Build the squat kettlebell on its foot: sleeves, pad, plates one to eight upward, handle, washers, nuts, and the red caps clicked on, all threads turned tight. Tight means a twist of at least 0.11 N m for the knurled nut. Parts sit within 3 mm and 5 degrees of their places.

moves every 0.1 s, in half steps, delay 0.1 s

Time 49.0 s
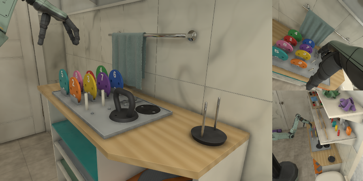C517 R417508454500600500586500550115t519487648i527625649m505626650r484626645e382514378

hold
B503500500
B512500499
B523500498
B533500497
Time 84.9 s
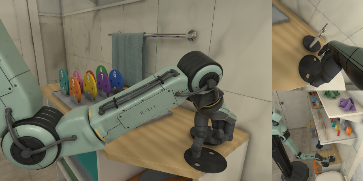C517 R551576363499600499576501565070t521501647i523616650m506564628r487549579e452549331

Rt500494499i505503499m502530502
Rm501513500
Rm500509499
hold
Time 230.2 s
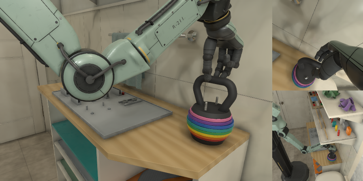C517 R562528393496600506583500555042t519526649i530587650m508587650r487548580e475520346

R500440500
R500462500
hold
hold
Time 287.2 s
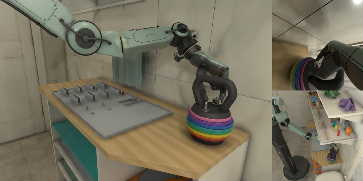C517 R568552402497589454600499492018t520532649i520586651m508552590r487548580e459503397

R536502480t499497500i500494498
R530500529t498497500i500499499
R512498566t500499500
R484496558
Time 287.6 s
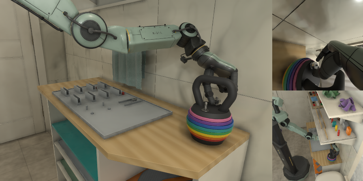C517 R573553401495588453600500491022t516525649i521580650m508552590r487548580e464498396

R463498521t503508499
R466502463t501503500
R487500430t500501500
R514502440i499498500
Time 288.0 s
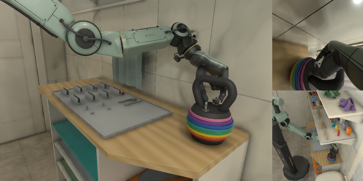C517 R568552400497589454600499492016t520534649i520585650m508552590r487548580e459505395

R536502480t499498500i500495500
R530500529
R512498566i500499500
R484498558
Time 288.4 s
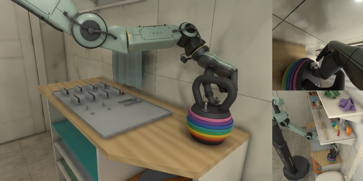C517 R573553401495588453600500491022t516525649i520581650m508552590r487548580e464498396

R464498520t504508499
R466502463t501503500
R485498431t500501500
R514500440
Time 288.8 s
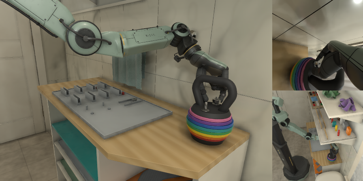C517 R568552402497589454600499492018t520532649i520586651m508552590r487548580e459503397

R536502480t499498500i500495499
R530502529i500499500
R512500566
R484496558
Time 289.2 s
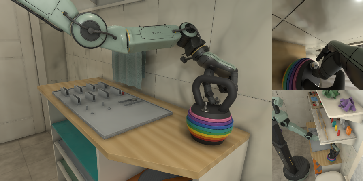C517 R573553401495588453600500491022t515525649i520581650m508552590r487548580e464498396

R464498523t504508499
R466502466t501503500
R485500431t500501500
R516500439
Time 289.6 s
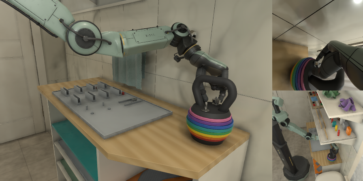C517 R568552402497589454600499492018t520532649i520586651m508552590r487548580e459503397

R536502480i500495499
R530500529t499498500
R512500566
R484498558
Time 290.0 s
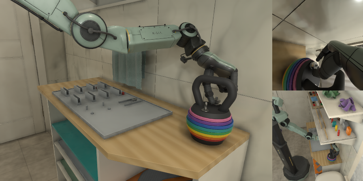C517 R573553401495588453600500491023t515525649i520580650m508552590r487548580e464498396

R466498521t504508499
R467502465t501503500
R485498431t500501500
R514500440
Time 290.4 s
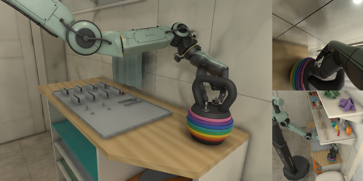C517 R568552402497589454600499492018t520532649i520585651m508552590r487548580e460503397

R536502480
R530500529t498498500
R513498565
R494498539
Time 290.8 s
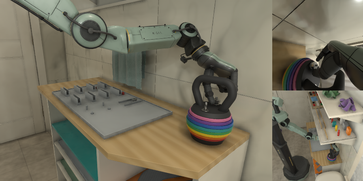C517 R573553401495588453600500491023t515525649i520581650m508552590r487548580e464498396

R482498492t505509499
R483502475t503506499
Rt501503500
Rt500501500
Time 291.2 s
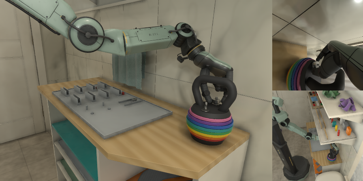C517 R571553401497589454600499491015t521532649i520581650m508552590r487548580e462501397

Rt499500500
Rt499500500
Rt499500500
R493498511
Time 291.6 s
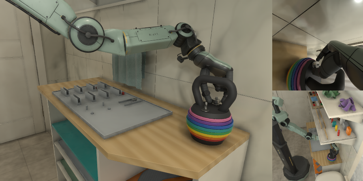C517 R571553402496588453600500491016t520532649i520581650m508552590r487548580e462501397

R482498531498500501500
R479500515
R484500463
R502500438i500499500
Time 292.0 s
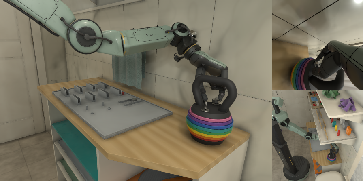C517 R568552405497588453600499492017t519532649i521583650m508552590r487548580e460502398

R526504451
R535502501t499498500i500496499
R524498556i500499500
R499498569
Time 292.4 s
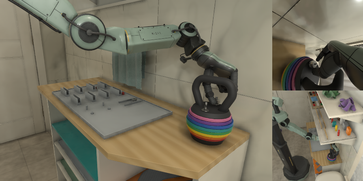C517 R573553399495588453600501491019t517528649i520580650m508552590r487548580e463499395

R471496543t504507499
R462500490
R473500441
R501500433
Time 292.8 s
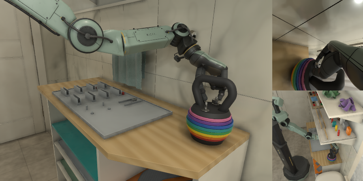C517 R568552403497588453600499492019t519532648i521587651m508552590r487548580e459504397

R528504455
R535502504t498498500
R524500553
R498498565t501501500
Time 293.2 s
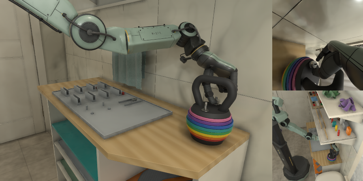C517 R573553399495588453600501491020t517528649i521581650m508552590r487548580e464499396

R471496543t504507500
R462502493t502504500
R475502443
R501498433
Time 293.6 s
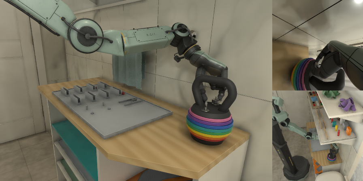C517 R568553405497588453600499492017t520532649i521583651m508552590r487548580e460501399

R528502455
R535502504t498498500
R524500556
R498498568
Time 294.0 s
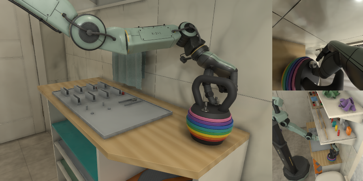C517 R573553399495588453600501491020t517528649i521581650m508552590r487548580e463499395

R471496543t504507499
R462500493
R475500443
R502500432
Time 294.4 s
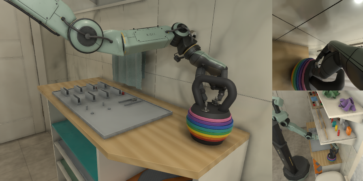C517 R568552405497588453600499492017t519531648i521583651m508552590r487548580e460501399

R528504455
R535502504
R524498556
R498498568
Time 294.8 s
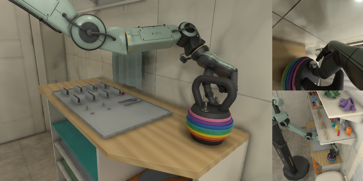C517 R573553401495588453600501491023t516525649i521581650m508552590r487548580e465496398

R471496543
R461502491t502504500
R475502443t500501500
R502500435
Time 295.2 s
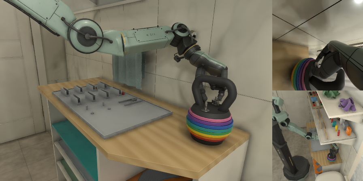C517 R568552403497588453600499492018t520532649i521586651m508552590r487548580e459504397

R528502455
R535502504
R524498556
R498498568
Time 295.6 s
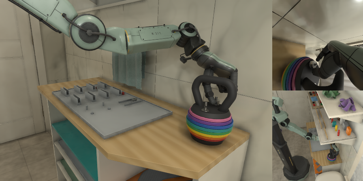C517 R573553399495588453600501491020t516528649i521581650m508552590r487548580e463499395

R471496543t505507500
R462500493t502504500
R475500443
R501500433
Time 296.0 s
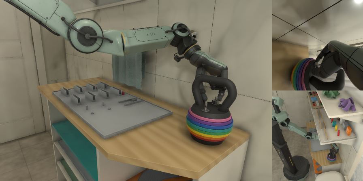C517 R568552402497588453600499492018t520532649i521586651m508552590r487548580e459504396

R528504455
R536502506t498498500
R525498557
R498498568
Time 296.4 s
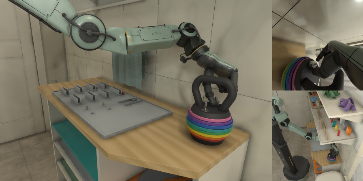C517 R573553399495588453600501491020t516528649i521581650m508552590r487548580e463499395

R471496543t505508499
R462500493
R475500443
R501500433
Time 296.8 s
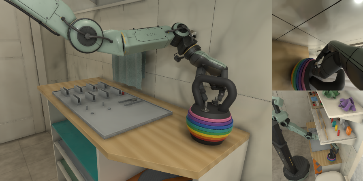C517 R568552404497588453600499492017t519532649i521583651m508552590r487548580e460501399

R528504455t500499500i499494499
R535502507
R524498556t499499500
R503498556
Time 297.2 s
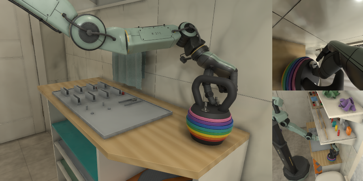C517 R573553401495588452600501491023t513525649i520580650m508552590r487548580e465496397

R486496517t507508500i500500499
R480498483t504508499i500501500
Rt501503500i500501500
R498500494t499500500
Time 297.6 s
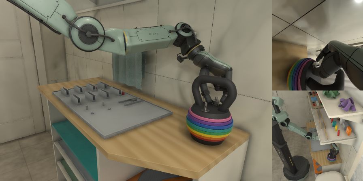C517 R570553402496588453600500491015t520533649i520581650m508552590r487548580e462501397

Rt499499500
hold
hold
R489498520t500499500
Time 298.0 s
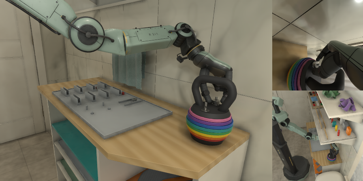C517 R570553402496588453600500491016t520532649i520581650m508552590r487548580e462500397

R479498531
R481500490502500499500
R493502443
R516502442
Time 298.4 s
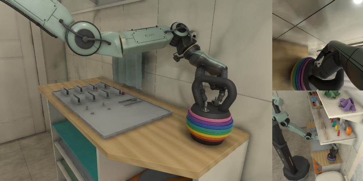C517 R568552401497589454600499492019t520532649i520586651m508552590r487548580e458505395

R535502473i500494499
R532500528
R512500569i500499500
R483498560
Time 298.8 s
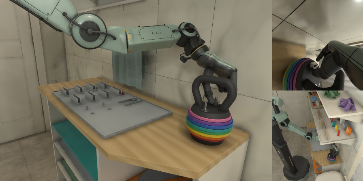C517 R573553404496588454600500491022t517525649i520581650m508552590r487548580e465496398

R464498520t504507499
R466502463t501502500
R485498431
R516500439i499499500
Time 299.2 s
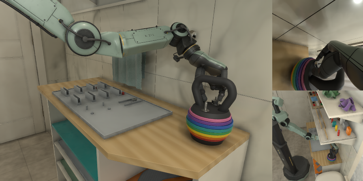C517 R568552401498589454600499492018t520532649i520586651m508552590r487548580e458505395

R534506476i499494499
R530500529t498498500
R515498566498498501500t499499500i500499500
R498498547494486500500
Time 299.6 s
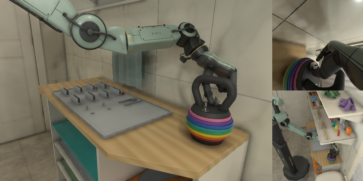C517 R573553403495588453600501491023t516525650i520581650m508552590r487548580e465496398

R484500503490474498500t504507499
R476506476492472499500
R485500479494482500500
Rt499500500
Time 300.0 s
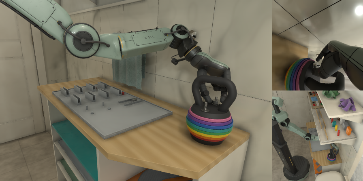C517 R570553402505585448600500509016t520532649i520581650m508552590r487548580e457506395

hold
hold
R500500500t500501500i500497500
R502500499500504500500t501505500i501494500
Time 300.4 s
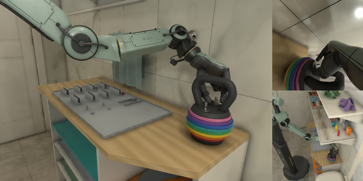C517 R570553402505585447600500509016t519531649i520580650m508552590r487548580e457506395

R502500499504514499500
R503498500508524501500t500505500i501494500
R504498499511530501500t501508498i501491497m500500499r500500499
R503498497513530500500t502517495i503482494m500499496r500500497
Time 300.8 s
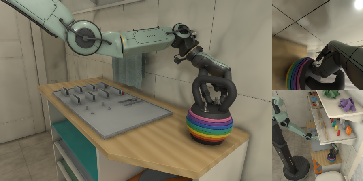C517 R570553402498587451600500496012t519534649i521577651m508552590r487548580e460503396

R502500496511530498500t503525491i504475490r500500496
R500498497511530498500m500500496
R500498497511530498500t504523493i503479493m500500496r500500496
R500498497510530497500t505524492i504477492m500500496
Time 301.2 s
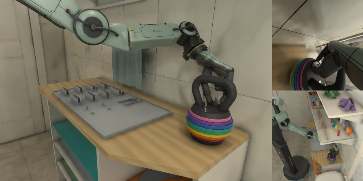C517 R571553402489592461596500473009t518535648i521575650m508552585r487548576e465495398

R497498497512530495500t505526492i504476492m500500496r500500497
R497498497512530495500t505519495i502483495m500500496r500501497
R499500498510530497500t505520494i502481494m500500496r500501497
R497500497510528497500t505522493i502478492m500500496r500501497
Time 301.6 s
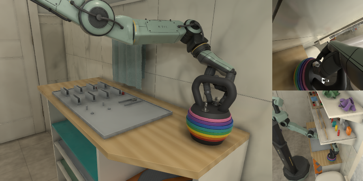C517 R571553402485595472587499452009t518535648i522575650m508552580r487549571e469489399

R497500497506518498500t506525492i503475491m500501497r500501497
Rr500501498
Ri504476491m500502499r500502498
hold
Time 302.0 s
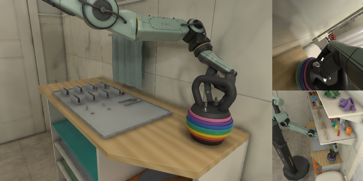C517 R571553402485596477582499442010t518536648i521575650m508553576r487550568e472484400

Rt505519494i503481494
Rt501506499i501494499m500499500r500499501
Rt499500500i500501500
Rt500499500
Rt500499500
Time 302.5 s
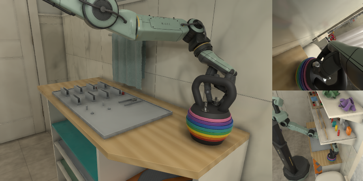C517 R571553402484596477582500442012t518534649i521577650m508553576r487550568e472484400

Rt500499500i500500499
Rt500497500i500502500
Rt500496500i499503500
Rt500497500
Ri499502500
R500500500498496501500
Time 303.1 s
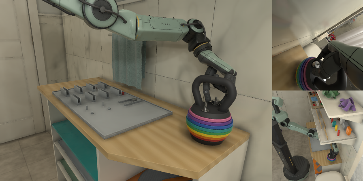C517 R570553402484596477582500442017t518530649i520580650m508553576r487550568e472484400

R500500503490474503500
R498500507481452506500
R497502508478442505500t501500500m500499506r500499504
R495502507477440504500m500500507r500499506
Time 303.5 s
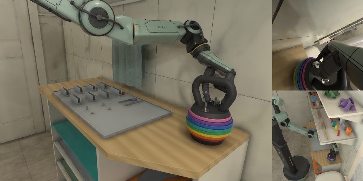C517 R570553402488593465593498464018t518530649i520581650m508553576r487550568e466495398

R494502505475440505500t501501500m499501508r500499507
R495502504477444507500m500498505r500499507
R497502503487466503500m500498505
Rt501500500m500499504r500500503
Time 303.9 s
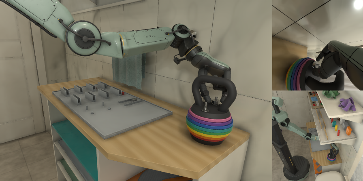C517 R570553402502586448600500504017t519531649i520582650m508552584r487549576e459504396

R500500500500498500500
Rr500500501
Rm500501502
Rt500501500i500498500
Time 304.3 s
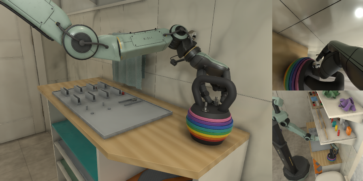C517 R570553402505585447600500509017t519531649i520582650m508552589r487548579e457506395

R499500498t500505500i501494500
R497498497503502500500
R500498497506514500500t500504500i501494500
R503498497508526501500t500503499i500495499
R503498497511528501500t501512497i502485496m500500497r500500497
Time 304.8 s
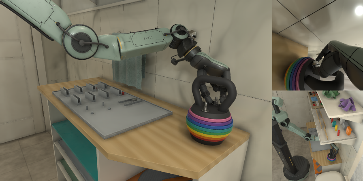C517 R570553402502586449600500504012t520535649i521578651m508552590r487548579e458505396

R502498496513530500500t502522493i503478492m500499496r500500496
R502498496511530498500t503524492i504476491
R500498497511530498500t504526492i504475491m500500496r500500497
R500498497510530497500m500500496r500500497
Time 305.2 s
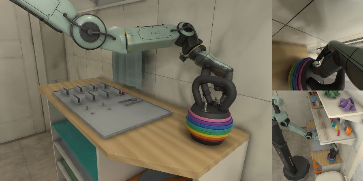C517 R570553402492590458598500482009t518535648i521575650m508551586r487548576e464498397

R499498496510530497500m500500496r500500497
R499496496512530495500i504477492m500500496r500501497
R499496496512532495500t507526491m500500496r500501497
R499498496510532497500
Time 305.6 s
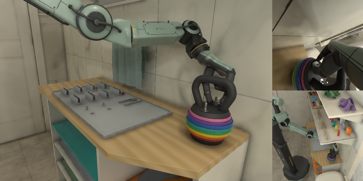C517 R571553402486594470590499457009t517536648i521575650m508552581r487549572e469489399

R497498497509528495500m500501497r500501497
R497498497506518498500
hold
Rt508525491m500501498r500502498
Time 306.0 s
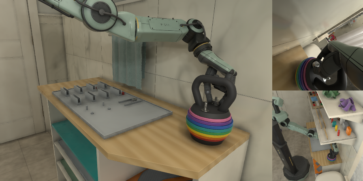C517 R571553401484596477582500443009t517536648i522575650m508553577r487550569e472485399

R497498500500500500500
hold
hold
Rt505519494i502482494
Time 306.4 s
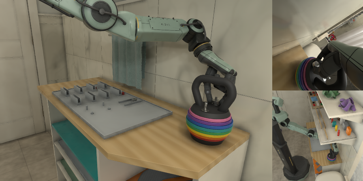C517 R570553401485596477582500443010t518536648i522575650m508554576r487552567e472485399

Rt502507499i501494499
Rt499500500i500501500
Rt500499500
hold
Rt500499500i500500499
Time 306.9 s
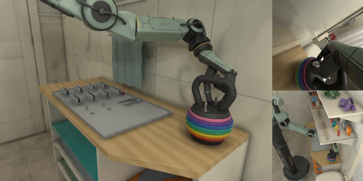C517 R570553401484596477582500442013t518534648i521578650m508554575r487552567e472485399

Rt500497500i500502500
Rt500496500
Rt500497500i499502500
Rm500499502r500499502
R500500500498496501500t501500500m500499507r500497507
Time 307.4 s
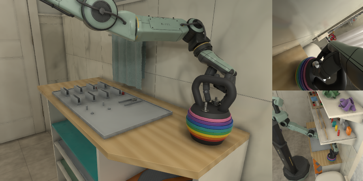C517 R570553401484596478582500442017t518531648i521580650m508554575r487552567e472485399

R500500503490474503500m500498509r500497508
R498502507481452506500m500499509r500497508
R494504508477442507500m500500503r500499506
R495502507475440505500m500500503r500500504
